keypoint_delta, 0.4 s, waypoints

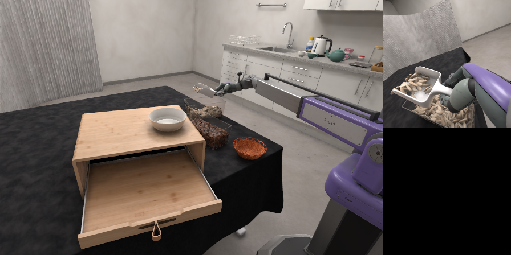R 169 447 1302, -78 48 -39, -42 5 91, 12, tips 15 32 121, 24 61 123, 6 57 122, -8 29 64, -17 31 57. Camera 594, 2 47 88, 100 -4 0

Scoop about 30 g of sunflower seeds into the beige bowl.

R504503502488485508498484486t504518493i499492498m500495498r500500499l501500501
